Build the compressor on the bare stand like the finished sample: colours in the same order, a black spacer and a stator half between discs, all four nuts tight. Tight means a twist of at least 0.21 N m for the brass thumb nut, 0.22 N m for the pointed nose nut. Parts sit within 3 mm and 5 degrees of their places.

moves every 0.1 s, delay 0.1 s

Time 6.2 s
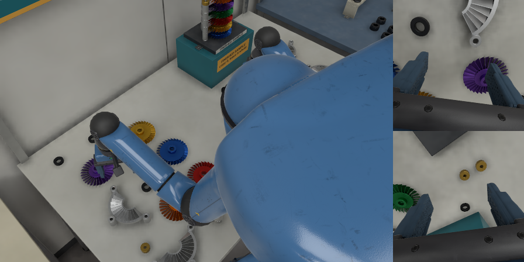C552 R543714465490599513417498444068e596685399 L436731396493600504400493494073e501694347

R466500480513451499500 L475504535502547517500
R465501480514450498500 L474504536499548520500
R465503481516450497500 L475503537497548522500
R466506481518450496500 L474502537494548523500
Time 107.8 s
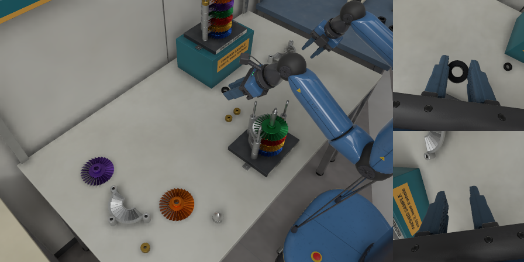C552 R604712516471592527558539429035e680681452 L529689440437571532545500589030e615682368

R501520531479550504500 L554501482500505500500
R501520531480551502500 L553507482500506500500
R501520532482552501500 L548508484500506500500
R501520532484553499500 L536507488500504500500
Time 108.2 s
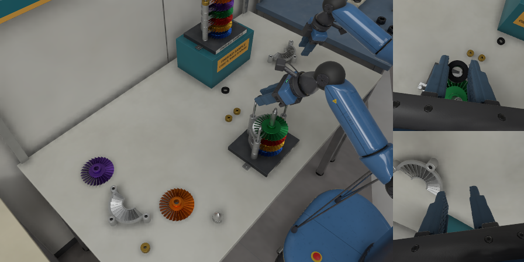C552 R605721530484598514485512402035e669676466 L552691433440571537553500585030e628680349

R501520531486553498500 L523505493500503500500
R500519530489551496500 L510503498
R500517527491546495500
R500512520494534496500 L500501500
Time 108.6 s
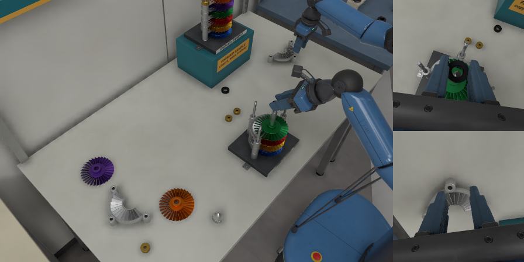C552 R605730544497600503420499439035e658666482 L558692431441570539555500584030e630679343

R501507512497522497500
R501503505499511499500
hold
hold
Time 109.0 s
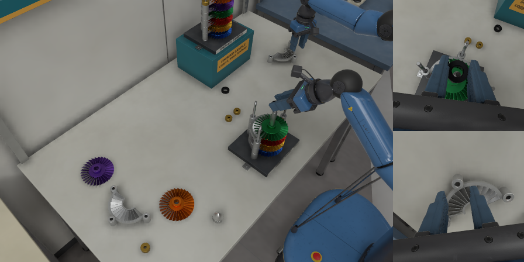C552 R605732547500600500410500457035e656662486 L558693431441571539555500584030e630679343

hold
R500500500
hold
R500500501 L501500501
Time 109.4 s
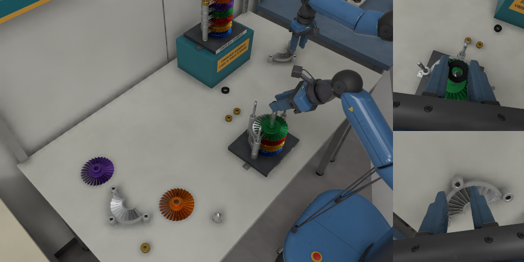C552 R605732547500600500410500457035e656662486 L558693431441571539555500584030e630678343

hold
hold
hold
R501507499500503500500 L500503501
R501515498500505500500 L500508502
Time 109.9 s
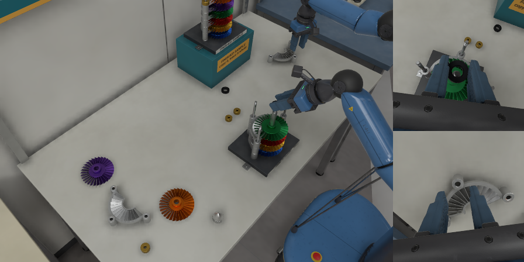C552 R605732547500600500409500458035e656662486 L559693431441571539555500584030e630679343

R502522498500504500500 L501512501
R501524499500503500500 L501514500
R501519499500502500500 L500515500
R500511499500501500465 L500515500
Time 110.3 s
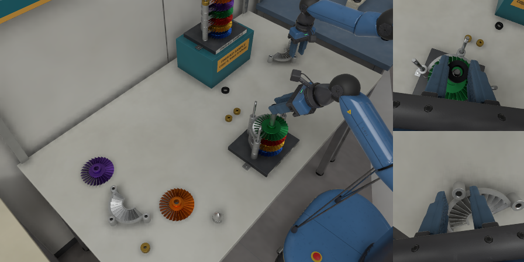C552 R606742547500600500407500463035e654660488 L559699432441571539555500584030e631678341

R500506499 L500511500
R500502500 L500508500
hold
hold
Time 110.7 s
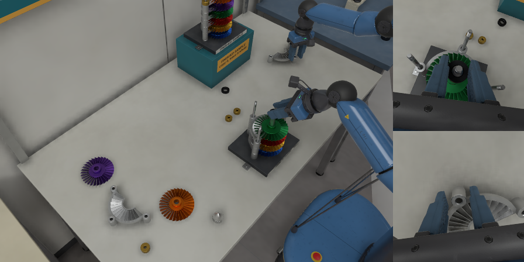C552 R606745546500600500407500464025e654660488 L559703432441571539555500584030e631678340

hold
hold
hold
R500486500 L501507500
R500473500 L501515500
